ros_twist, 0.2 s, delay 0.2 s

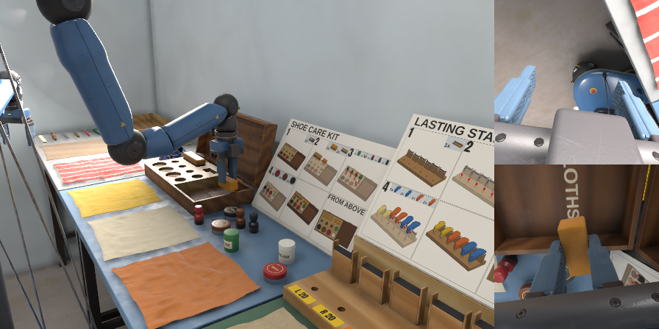R 404 -485 94, -1 0 -100, 78 -63 0, 29. L 518 339 138, 0 0 -100, 0 -100 0, 94. Base. Camera -808 -805 548, 93 20 -31, 21 -98 0

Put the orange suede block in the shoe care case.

right_twist: {linear: {x: 0.163, y: 0.113, z: 0.001}, angular: {x: -0.01, y: 0.03, z: -0.16}}
right_gripper: {position: 0.026}
left_twist: {linear: {x: 0.000, y: 0.000, z: 0.000}, angular: {x: 0.00, y: 0.00, z: 0.00}}
left_gripper: {position: 0.094}
cmd_vel: {linear: {x: 0.000, y: 0.000}, angular: {z: 0.00}}
